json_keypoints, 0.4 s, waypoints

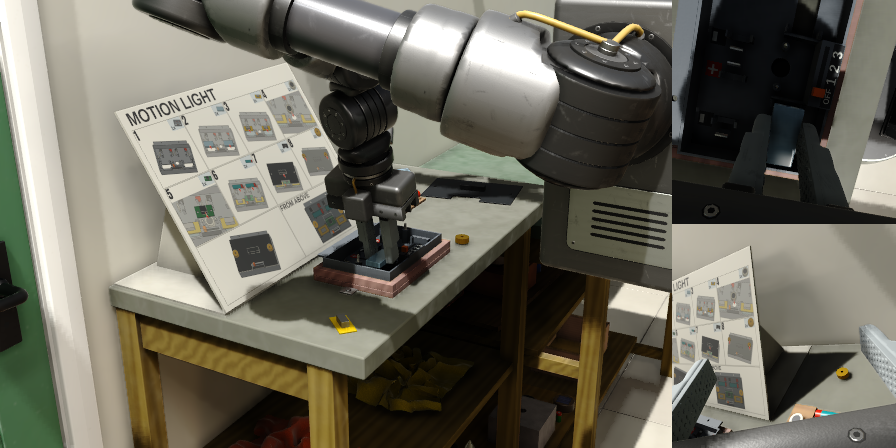R 497 -281 184, 82 57 -10, 55 -82 -19, 110. L 403 49 45, 2 -26 -97, -100 -5 0, 21. Base. Camera -169 944 486, 55 -76 -35, -82 -58 -3
{"right": {"points": [399.2, -349.5, 195.9, 461.8, -228.2, 196.1, 532.7, -334.4, 171.6]}, "left": {"points": [401.0, 80.4, 161.3, 382.6, 48.4, 45.4, 423.6, 50.5, 45.5]}, "base": [0.0, 0.0, 0.000]}

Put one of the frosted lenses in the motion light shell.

{"right": {"points": [399.1, -349.3, 196.1, 461.6, -228.1, 196.3, 532.5, -334.3, 171.8]}, "left": {"points": [400.9, 80.1, 146.7, 384.7, 47.9, 30.8, 421.8, 50.1, 30.9]}, "base": [0.2, 0.0, 0.000]}
